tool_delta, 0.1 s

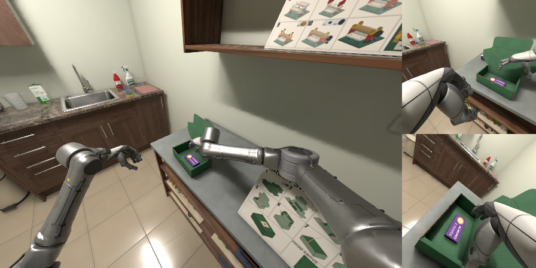R -16 584 592, 6 100 6, -58 -1 81, 104, tips 7 -23 126, 25 126 127, 6 126 127, -11 127 123. L -304 487 431, 50 86 4, 9 0 -100, 34, tips 14 -25 134, 24 -75 136, 7 -75 135, -12 -77 132. Base. Camera 714, 0 59 81, 100 0 0

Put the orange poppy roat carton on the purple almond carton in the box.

R494443485502501500500t500499500m500501500r500500500 L500500500500500500499t500500500i500499500m500500500r500500500 B500500500
